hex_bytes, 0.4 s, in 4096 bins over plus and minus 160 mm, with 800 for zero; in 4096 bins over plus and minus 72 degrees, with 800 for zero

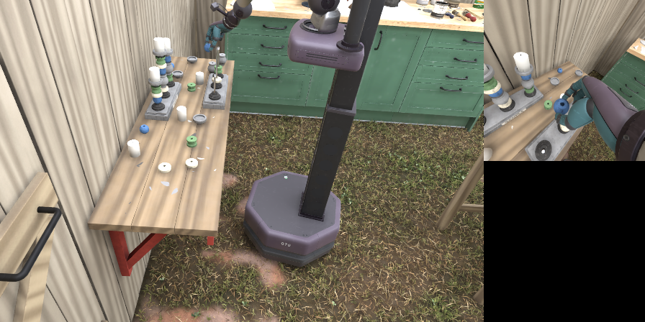R -109 583 1476, -37 91 -17, -42 0 91, 19, tips 15 23 124, 15 69 125, 7 45 62, -10 43 56, -22 42 50. Base. Camera 1625, 4 64 77, 100 -6 0

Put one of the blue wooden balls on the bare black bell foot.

66750292C7F37FE814F53800800800800800800800800800800800800800800800800800800
